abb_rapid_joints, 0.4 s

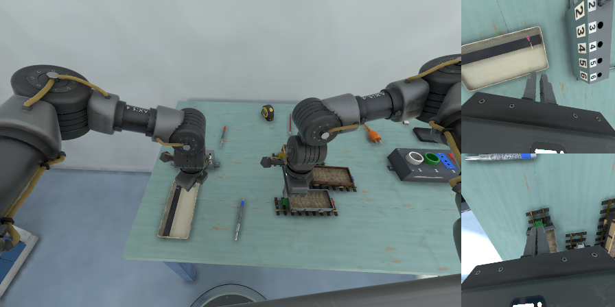R joints 93 33 -111 123 -72 -9 -85, 417 -219 920, 0 0 -100, 99 -12 0, 1. L joints 91 4 -115 99 -71 -14 57, 506 76 894, 22 9 -97, 78 -61 12, 9. Torso joints 791. Base. Head -6 50. Camera 127 -8 1483, 64 -7 -76, -11 -99 0
T_ROB_R: MoveAbsJ [92.6,32.8,-111.3,123.0,-71.8,-8.6,-84.5], vmax, fine, tool0;
T_ROB_R: g_MoveTo 1.4;
T_ROB_L: MoveAbsJ [91.5,4.3,-115.4,98.9,-70.8,-14.4,57.3], vmax, fine, tool0;
T_ROB_L: g_MoveTo 9.3;
Set_torso [791.4];
Set_base [0.0,0.0,0.0];
Set_head [-6.3,49.8];

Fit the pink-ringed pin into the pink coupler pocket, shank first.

T_ROB_R: MoveAbsJ [92.5,32.8,-111.4,122.9,-71.7,-8.8,-84.6], vmax, fine, tool0;
T_ROB_R: g_MoveTo 4.1;
T_ROB_L: MoveAbsJ [92.2,-1.8,-121.5,87.5,-73.1,-3.3,70.1], vmax, fine, tool0;
T_ROB_L: g_MoveTo 9.7;
Set_torso [793.1];
